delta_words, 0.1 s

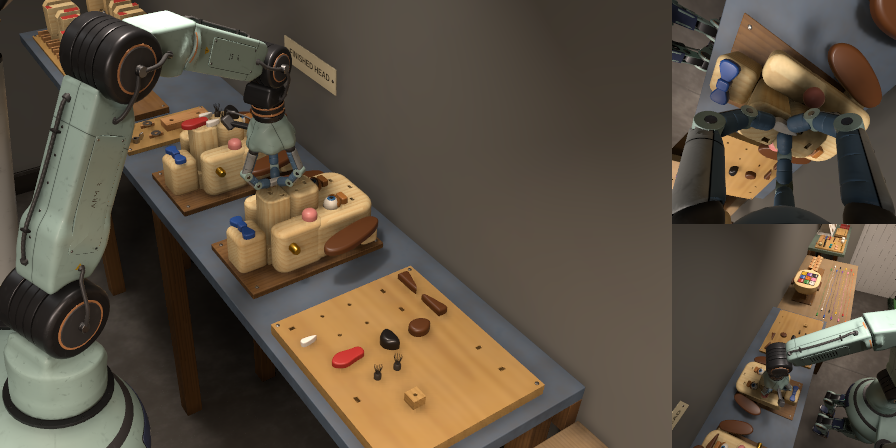R -101 818 1238, 5 100 3, 81 -6 58, 14, tips 0 -19 132, 11 7 133, -11 7 133. Base. Camera 957, 1 59 80, 100 -2 0

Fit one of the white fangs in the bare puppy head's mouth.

R right 1 down 1 near 1 close 14t500503498i490496493m510496493
